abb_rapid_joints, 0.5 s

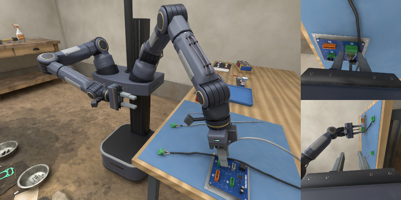R joints 7 96 51 94 97 19 74, 396 290 118, 6 100 1, 0 1 -100, 34. L joints 28 48 -29 67 -12 38 50, 452 670 42, 3 37 -93, -100 7 0, 37. Torso joints 532. Camera 858 589 424, -80 -38 -47, -44 90 3
T_ROB_R: MoveAbsJ [7.4,95.9,51.0,94.3,96.9,19.4,74.2], vmax, fine, tool0;
T_ROB_R: g_MoveTo 34.1;
T_ROB_L: MoveAbsJ [28.5,47.8,-28.7,67.0,-11.8,37.7,50.2], vmax, fine, tool0;
T_ROB_L: g_MoveTo 37.1;
Set_torso [532.5];

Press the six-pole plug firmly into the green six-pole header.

T_ROB_R: MoveAbsJ [7.4,95.9,51.0,94.3,96.9,19.5,74.1], vmax, fine, tool0;
T_ROB_L: MoveAbsJ [28.4,47.4,-28.7,67.4,-11.9,37.8,50.1], vmax, fine, tool0;
T_ROB_L: g_MoveTo 0.1;
